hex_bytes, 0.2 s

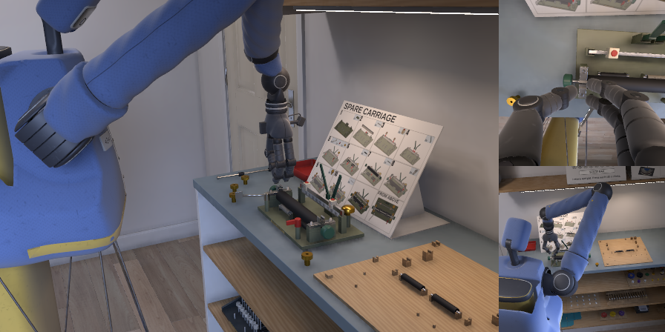R 59 490 1471, 0 100 0, 34 0 -94, 13, tips 0 -19 176, 15 17 178, -15 17 178. Base. Camera 597, -1 30 95, 100 5 0

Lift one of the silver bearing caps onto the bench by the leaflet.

80480A834800800800E96800800800800800800800800800800800800
